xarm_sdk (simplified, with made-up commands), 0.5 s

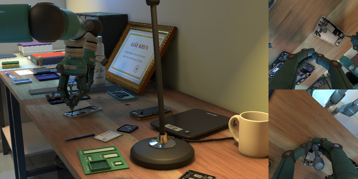R 504 -116 61, -10 2 -99, -65 76 8, 3, tips 0 -10 145, 12 8 146, -12 12 145. L 581 20 57, -28 -12 -95, -70 -65 29, 0, tips 0 4 145, 12 -4 146, -12 -5 146. Base. Camera 172 -1256 391, 43 87 -25, 90 -45 -2
right.set_servo_cartesian([503.8, -115.7, 60.9, 175.5, -3.7, -139.4])
right.set_gripper_position(21)
right.move_thumb(0.0, -10.2, 144.5)
right.move_index(11.5, 7.9, 145.8)
right.move_middle(-11.5, 12.0, 145.4)
left.set_servo_cartesian([580.9, 19.9, 56.6, 162.9, 5.7, -48.6])
left.set_gripper_position(0)
left.move_thumb(0.0, 4.3, 144.6)
left.move_index(11.5, -3.9, 146.2)
left.move_middle(-11.5, -5.1, 145.9)
base.move(0.0, 0.0, 0.0)

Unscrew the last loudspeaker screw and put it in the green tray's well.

right.set_servo_cartesian([505.8, -112.4, 58.9, 175.5, -4.0, -87.8])
right.set_gripper_position(0)
right.move_thumb(0.0, 9.0, 134.6)
right.move_index(11.5, -1.3, 141.9)
right.move_middle(-11.5, -8.5, 135.4)
left.set_servo_cartesian([581.3, 20.1, 56.4, 162.9, 5.7, -48.6])
left.move_thumb(0.0, 2.7, 144.0)
left.move_index(11.5, -2.6, 145.5)
left.move_middle(-11.5, -4.1, 145.5)
base.move(0.2, 0.0, 0.0)
